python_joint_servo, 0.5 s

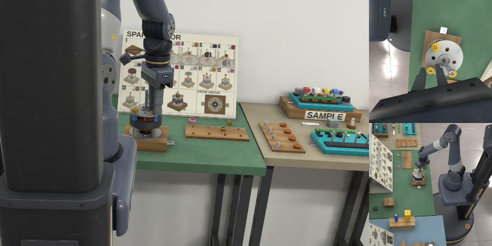R joints 31 20 121 0 38 -146, 302 -148 123, 0 0 -100, 91 41 0, 26. Torso joints 521. Base. Camera -681 -148 491, 92 -8 -38, -6 -100 7
arm.servo_j([0.549, 0.356, 2.117, 0.000, 0.669, -2.546])
arm.gripper.move(0.026)
torso.move(0.521)
base.move(0.000, 0.000, 0.000)

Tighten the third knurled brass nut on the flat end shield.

arm.servo_j([0.550, 0.359, 2.115, -0.001, 0.668, -2.528])
arm.gripper.move(0.000)
